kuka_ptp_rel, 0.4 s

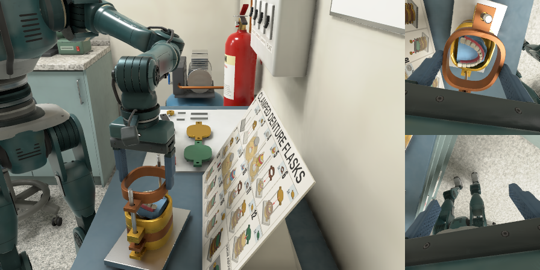R joints 119 47 -94 114 -65 98 -112, 378 -176 1225, 0 0 -100, 0 -100 0, 110. L joints 72 20 -72 71 -110 93 -9, 555 112 995, 1 -1 -100, -82 -57 0, 88. Torso joints 502. Base. Camera 1038 -150 1347, -69 58 -43, 65 76 0

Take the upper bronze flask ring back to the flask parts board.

L: PTP_REL {A1 3.42, A2 0.32, A3 1.43, A4 1.52, A5 2.24, A6 4.02, A7 0.99}
L: GRIP(77.6)
